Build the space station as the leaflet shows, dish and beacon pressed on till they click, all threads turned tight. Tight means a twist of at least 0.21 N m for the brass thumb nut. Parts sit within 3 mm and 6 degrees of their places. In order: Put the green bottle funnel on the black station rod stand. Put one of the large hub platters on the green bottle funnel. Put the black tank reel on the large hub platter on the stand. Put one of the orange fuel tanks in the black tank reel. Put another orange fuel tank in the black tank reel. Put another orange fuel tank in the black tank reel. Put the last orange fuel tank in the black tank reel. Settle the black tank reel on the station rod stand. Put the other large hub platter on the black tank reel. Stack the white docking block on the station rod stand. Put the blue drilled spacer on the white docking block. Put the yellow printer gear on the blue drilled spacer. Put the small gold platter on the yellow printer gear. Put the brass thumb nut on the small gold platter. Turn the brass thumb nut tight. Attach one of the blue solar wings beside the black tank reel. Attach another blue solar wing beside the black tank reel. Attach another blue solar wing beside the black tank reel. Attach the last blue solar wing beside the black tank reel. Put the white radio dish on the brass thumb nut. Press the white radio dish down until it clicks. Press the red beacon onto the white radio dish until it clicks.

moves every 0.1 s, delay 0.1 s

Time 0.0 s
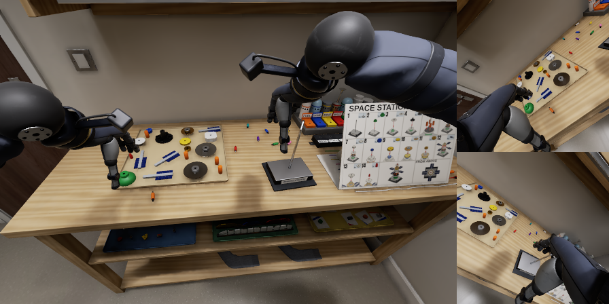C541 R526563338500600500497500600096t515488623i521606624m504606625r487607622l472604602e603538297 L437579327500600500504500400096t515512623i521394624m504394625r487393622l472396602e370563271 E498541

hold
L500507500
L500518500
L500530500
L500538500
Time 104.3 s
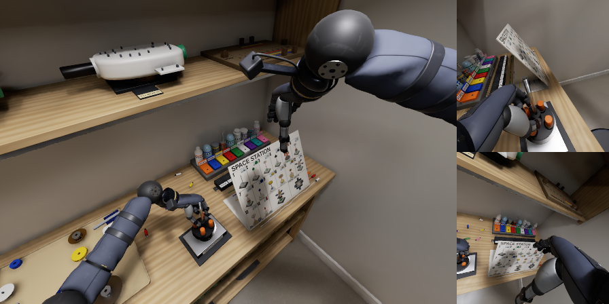C541 R526563338500600500497500600096t515488623i521606624m504606625r487607622l472604602e603537297 L473662338530590468428500430008t516469624i515436625m507455565r490458558l478459553e414626264 E498541

Lt500496499i500505499
Lt500499500i500502500
Lt500501500i500499500
Lt500502500i500498500
Lt500503500i500497500
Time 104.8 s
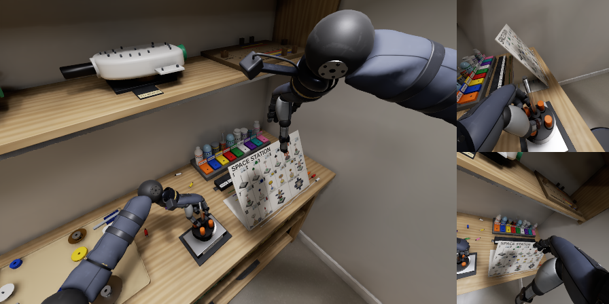C541 R526563338500600500497500600096t515488623i521606624m504606625r487607622l472604602e603537297 L473662338530590468427500431010t516470624i515435625m507455565r490458558l478459553e414625265 E498541

Lt500504500i500496500
Lt500505500m500501503r500500502l500501502
Lt500504500i500497500m499500506r500500504l500501504
L500500499t500503500m499501507l500500503
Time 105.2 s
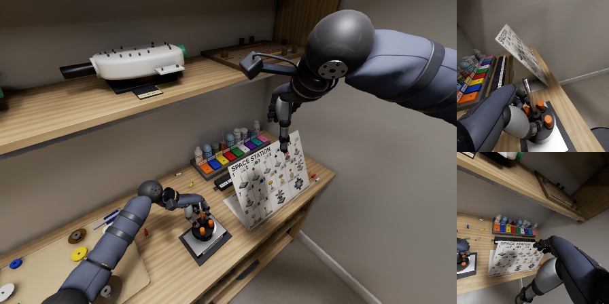C541 R526563338500600500497500600096t515488623i521606624m504606625r487607622l472604602e603538297 L473662338530590468427500431016t515475624i515431625m507456567r490458559l478459554e414626265 E498541

Lm500500502r500500503l500500502
L500499500m500500502r500500502l500500502
L500492500m500500502r500500502
L500485500r500500502
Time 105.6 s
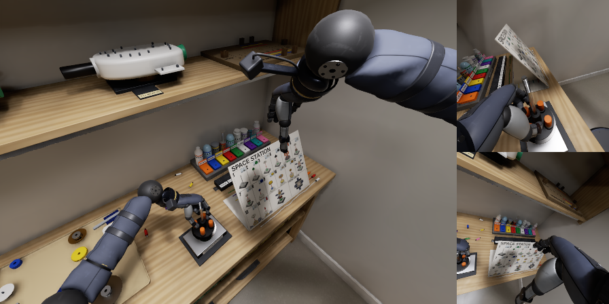C541 R526563338500600500497500600096t515488623i521606624m504606625r487607622l472604602e603537297 L473662338530590468427500431019t515477624i515429625m506457572r490458563l478460558e414626265 E498541

L500482500m500500502l501501501
L500484500r500501501
L499491500r500501501
Ll500501501
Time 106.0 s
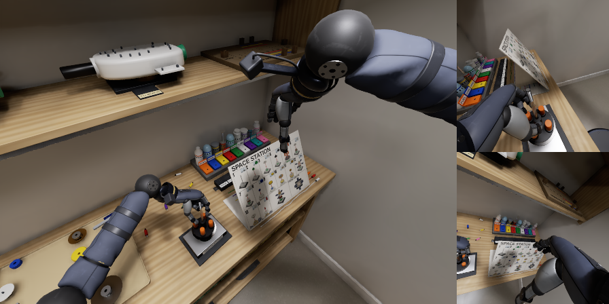C541 R526563338500600500497500600096t515488623i521606624m504606625r487607622l472604602e603537297 L473655338530590468427500431019t515477624i515429625m506457574r490459565l479460559e412625266 E498541

L500500500r500501501
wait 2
Lt500504501i500495501
Lt499514502i499483502
Lt500526501i500473500
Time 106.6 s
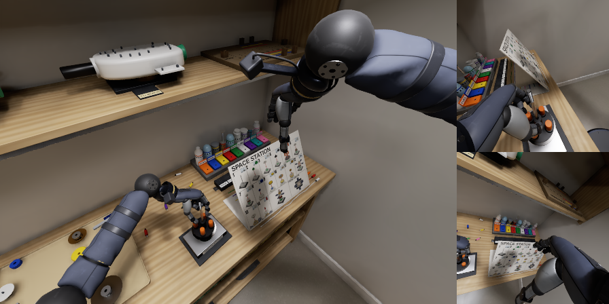C541 R526563338500600500497500600096t515488623i521606624m504606625r487607622l472604602e603537297 L473655338530590468427500431020t515478625i515428626m506457574r490460566l478461560e412624266 E498541

Lt500530498i500472497
Lt501522496
Lt500511497i500491498
hold
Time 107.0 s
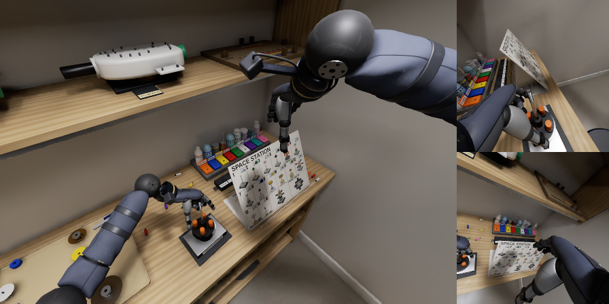C541 R526563338500600500497500600096t515488623i521606624m504606625r487607622l472604602e603537297 L473655338530590468427500431066t515508624i515397624m506457574r490460566l478461560e412624266 E498541

hold
hold
hold
L493495507
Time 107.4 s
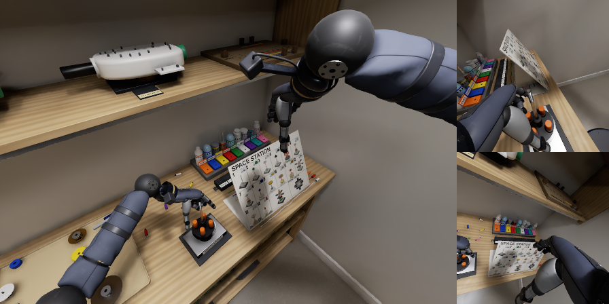C541 R526563338500600500497500600096t515488623i521606624m504606625r487607622l472604602e603538297 L473655338530590468427500431071t515512623i515394624m506457574r490460566l478461560e412624266 E498541

L485490513
L477491513
L472496506t500491501i500504501
L467503493500499500500t500485501i500511502
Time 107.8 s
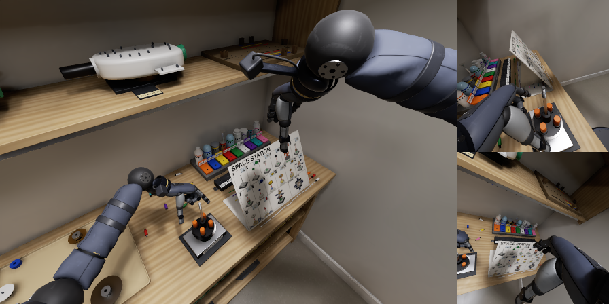C541 R526563338500600500497500600096t515488623i521606624m504606625r487607622l472604602e603537297 L466652342530590468427500431071t515512623i515394624m506457574r490460566l478461560e410622269 E498541

L465510482500498500500t500485498i500515501
L465514477t500487492i500514495
L466514476500498499500t501487484i500511489
L466514476t501490485i501512483
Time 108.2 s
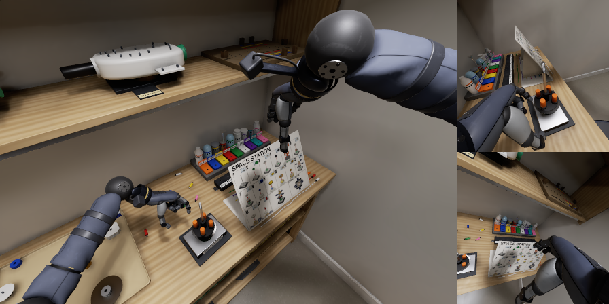C541 R526563338500600500496500600096t515488623i521606624m504606625r487607622l472604602e603538298 L451656335531590468429500430042t515492619i515413623m506457574r490460566l478461560e402622261 E498541

L466515477499499500500t500495491i501510487
L466515477499499500500t500496496i501503493
L465515477499498500500t500498499i500498500
L465514476t500496499i500502499m500500499r500500499l501499499
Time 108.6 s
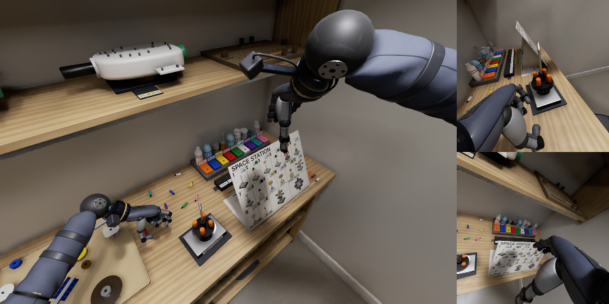C541 R526563338500600500497500600096t515488623i521606624m504606625r487607622l472604602e603538297 L436662325533589469431500428029t516484607i516423608m506457574r490460566l478461560e394621248 E498541

L466514476500499500500t500498500i500503500m499500500r500499500l501500500
L466515477500498500500t500498499i500502499m500500499
L466515477t501500500m500500501
L466515477499499499500i500501500r500501500
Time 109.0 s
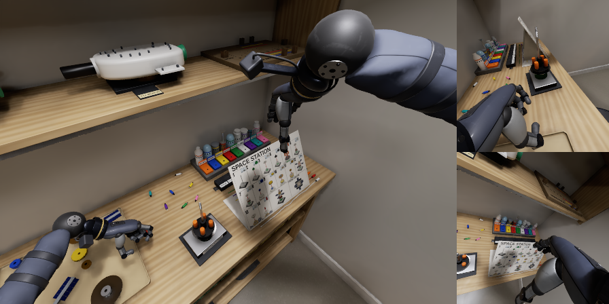C541 R526563338500600500497500600096t515488623i521606624m504606625r487607622l472604602e603538297 L421669315534589469433500426025t516481606i516424607m506457574r490459566l479461560e388619237 E498541

L465515477499499499500t500501500i500501500
L465515476499498500500
L466514476
L466514477500499500500
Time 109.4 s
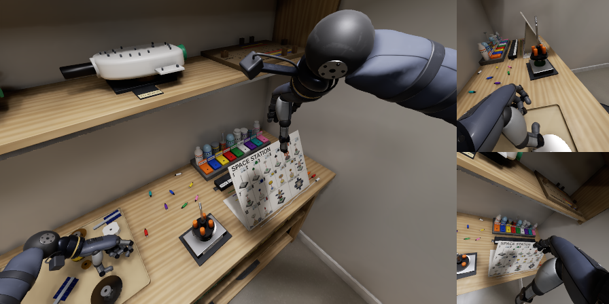C541 R526563338500600500497500600096t515488623i521606624m504606625r487607622l472604602e603538297 L406675305535589469434500425025t516481606i516425607m506457575r490460566l479461560e385616229 E498541

L467514478500498500500r500499500
L473512481
L480509486
L489504493
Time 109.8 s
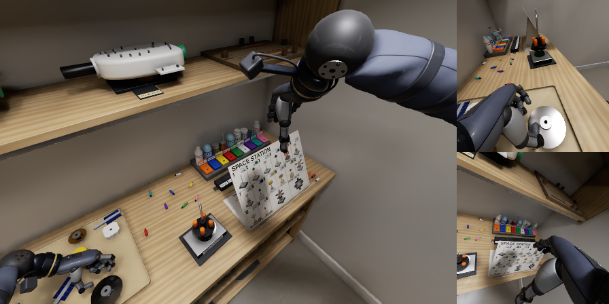C541 R526563338500600500497500600096t515488623i521606624m504606625r487607622l472604602e603538297 L394680296536589470436500423026t516482606i516425607m506457575r490460566l479461560e383614224 E498541

L497501497499500500500
hold
hold
L500500500
hold
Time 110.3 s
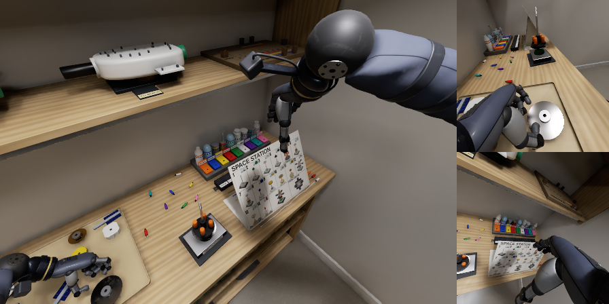C541 R526563338500600500497500600096t515488623i521606624m504606625r487607622l472604602e603538297 L392681295536588470436500423026t516482606i516425607m506457575r490460566l479461560e382614224 E498541

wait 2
L506507495
L512513490
L514518489
L511519491501500500500t500497500i500504500
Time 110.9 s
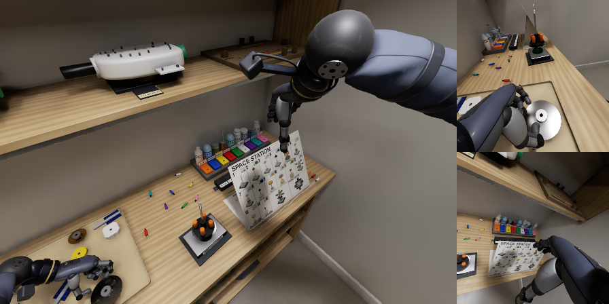C541 R526563338500600500497500600096t515488623i521606624m504606625r487607622l472604602e603537297 L394684292536588470436500423026t516482606i516425607m506457575r490460566l479461560e384615222 E498541

L507519495t501496500i501505500
L503516498
L500509500t501497500i501505500
Lt500498500i500505500
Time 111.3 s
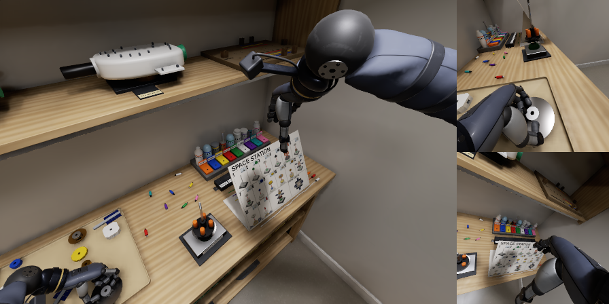C541 R526563338500600500497500600096t515488623i521606624m504606625r487607622l472604602e603538297 L397692290536588470436500423020t517478606i517430607m506457575r490460566l479461560e387618221 E498541

hold
Lt499497500i500499500
Lt500496500i500499500
hold
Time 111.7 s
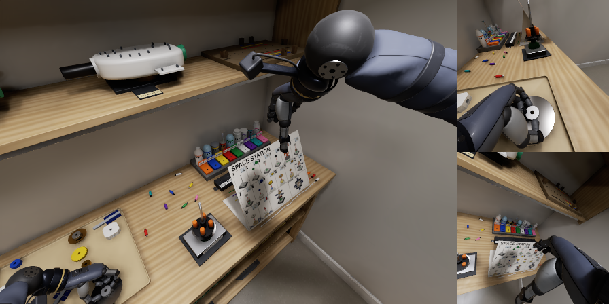C541 R526563338500600500496500600096t515488623i521606624m504606625r487607622l472604602e603538297 L397692290536588470436500423016t518476606i517432607m506457575r490460566l479461560e387618222 E498541

Lt499501500i500501500
Lt499499500i500504499m500500498r500500499l500499499
Lt499496499i501506498m500500497r500500497l500500497
Lt500495499i501506498m500500497
L500500499t500494498i501506498m500500497r500500497l501500497
L500492499m500500497r500500497l501499497
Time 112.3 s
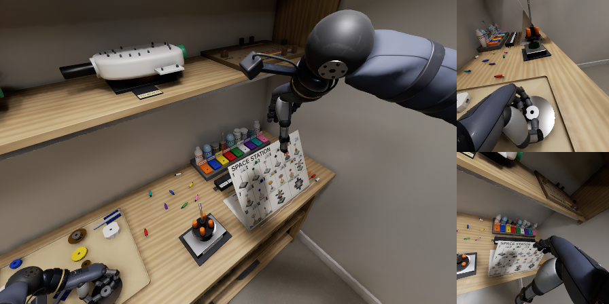C541 R526563338500600500497500600096t515488623i521606624m504606625r487607622l472604602e603538297 L397692290536588470436500423014t518474606i518433607m506457572r490460564l479461558e387618222 E498541

L501483500t500495499i501505499m500500497
L504475505t499498499i500504499m500500497r500500497l500500498
L510472511m500500497r499500497l500500498
L519470520t500497499m500500497r499499498l500499498
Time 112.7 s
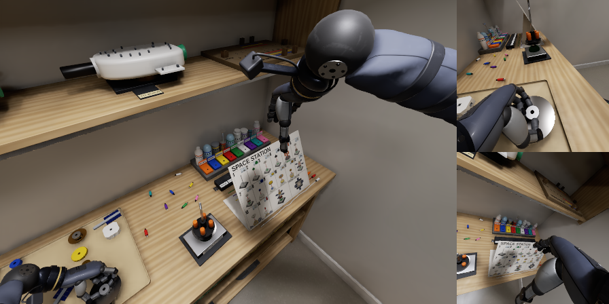C541 R526563338500600500497500600096t515488623i521606624m504606625r487607622l472604602e603537297 L398686291536588470436500423014t518474606i517433608m506456568r491460561l479460555e385616219 E498541

L527470528r500499498
L530470533t500496498i501505498m500499498l500499499
L531469534t500495498i501506498m500499498r500499498l500499499
L532469534l500499499
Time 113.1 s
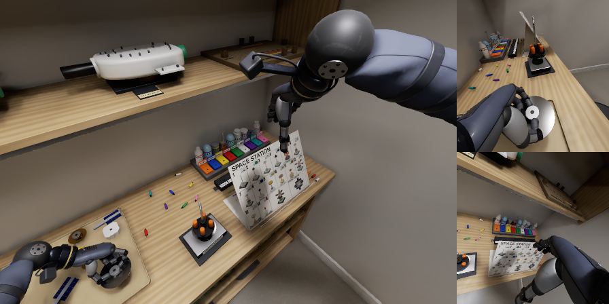C541 R526563338500600500497500600096t515488623i521606624m504606625r487607622l472604602e603537297 L408673302536588470436500423014t518474606i517433608m506456565r490459558l479459553e384615224 E498541

L532469533t500497499i501505499m500499498r499499499l500499499
L532469533t500498499i501503499m501500500
L532469534m500500502r500500501l500501501
L532470534m500501503r500500502
